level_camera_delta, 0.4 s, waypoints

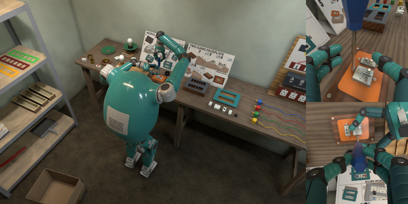R 55 1132 1550, -1 100 1, -85 -1 52, 15, tips 0 -15 145, 12 17 146, -12 17 146. L 45 1257 1549, 94 33 -11, -12 1 -99, 49, tips 0 34 145, 12 -32 146, -12 -32 146. Base. Camera 2171, 0 73 68, 100 0 0

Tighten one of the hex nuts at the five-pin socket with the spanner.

R499501498500587500485t500512495i500489496m500491497 L500500500500500500501t500501500i500500500m500500500 B500500500
